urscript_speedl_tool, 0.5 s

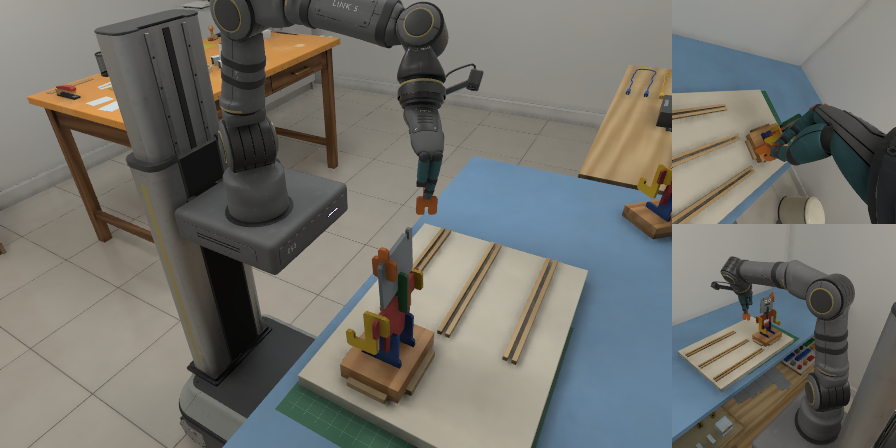R 113 351 593, 1 100 1, -13 1 -99, 0, tips 13 34 105, 14 46 106, 6 38 54. Base. Camera 586, -3 56 83, 100 5 0

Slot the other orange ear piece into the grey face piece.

speedl(in_tool([-0.017, 0.113, -0.079, 0.01, 0.02, 0.68]), a=5)
rq_move(254)
set_thumb([0.000, 0.000, 0.000])
set_index([0.000, 0.000, 0.000])
set_middle([0.000, 0.000, 0.000])
set_base([0.000, 0.000, 0.000])
